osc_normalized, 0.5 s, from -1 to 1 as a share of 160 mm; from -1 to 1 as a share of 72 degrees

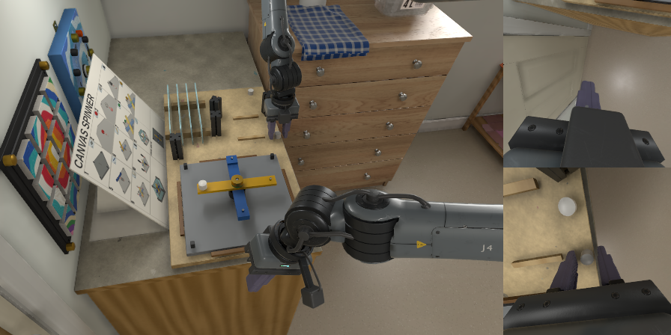R 107 -266 834, 0 0 -100, -100 0 0, 35. L 294 251 966, 38 0 -93, -93 1 -38, 0. Base. Camera 373 506 1572, -16 -65 -74, -98 19 4

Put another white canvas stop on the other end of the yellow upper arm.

[0.000, 0.000, 0.000, 0.000, 0.000, 0.000, 1.00, 0.000, 0.000, 0.000, 0.000, 0.000, 0.000, 1.00, 0.000, 0.000, 0.000]
